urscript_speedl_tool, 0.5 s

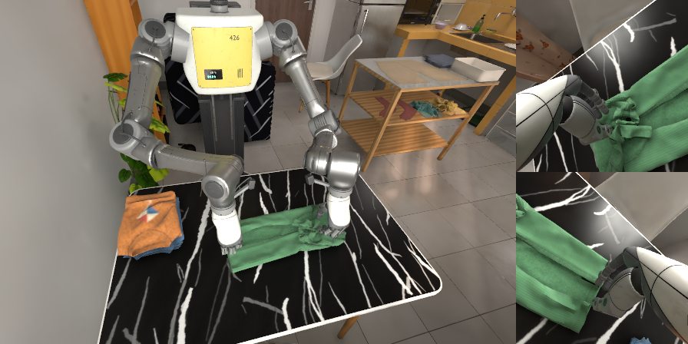R -56 658 424, -13 90 41, 27 43 -86, 22, tips 15 31 134, 25 69 136, 7 70 135, -12 70 132. L 231 638 469, -13 90 42, -26 -44 86, 20, tips 16 -32 134, 25 -68 136, 7 -69 135, -11 -69 131. Base. Camera 1461, 3 67 74, 100 -4 0

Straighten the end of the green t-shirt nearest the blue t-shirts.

speedl(in_tool([-0.002, -0.035, -0.005, -0.17, -0.14, -0.40]), a=5) # right
rq_move(189) # right
set_thumb([-0.001, -0.005, 0.000]) # right
set_index([0.001, 0.004, 0.001]) # right
set_middle([0.000, 0.004, 0.001]) # right
set_ring([0.000, 0.005, 0.000]) # right
speedl(in_tool([0.040, 0.002, -0.017, 0.18, -0.12, 0.35]), a=5) # left
rq_move(189) # left
set_thumb([-0.001, 0.004, -0.001]) # left
set_index([0.000, -0.008, 0.000]) # left
set_middle([0.000, -0.007, 0.000]) # left
set_ring([0.000, -0.008, 0.000]) # left
set_base([0.000, 0.000, 0.000])
